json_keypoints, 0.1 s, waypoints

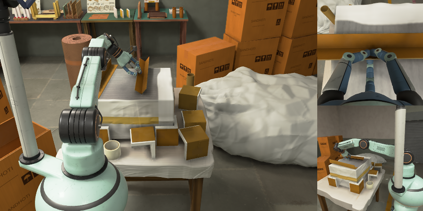R 694 155 157, 27 -64 -72, -94 -1 -34, 0, tips 0 -7 146, 6 2 145, -9 5 146. Base. Camera -614 -577 884, 76 36 -54, 42 -91 -1
{"arm": {"points": [660.9, 231.3, 243.3, 703.1, 154.8, 160.4, 684.3, 154.5, 153.5], "thumb": [0.0, -6.7, 145.6], "index": [6.1, 1.8, 145.5], "middle": [-9.1, 5.0, 146.3]}, "base": [0.0, 0.0, 0.000]}

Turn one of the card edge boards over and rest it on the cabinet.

{"arm": {"points": [661.9, 229.6, 243.7, 707.1, 153.5, 161.6, 681.7, 153.2, 152.3], "thumb": [0.0, 2.8, 138.5], "index": [-7.9, -4.7, 134.0], "middle": [7.4, -4.0, 133.8]}, "base": [0.0, -0.1, 0.000]}
